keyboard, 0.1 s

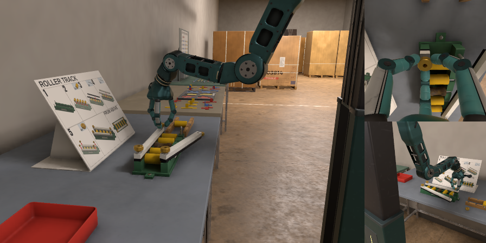R -80 269 1093, 0 100 0, 77 0 -64, 23, tips 0 -20 153, 17 10 152, -17 10 153. Base. Camera 349, 0 23 97, 100 0 0

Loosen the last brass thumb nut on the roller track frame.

> e2 z8 thumb 0 -1 0 index 1 1 1 middle -1 1 1
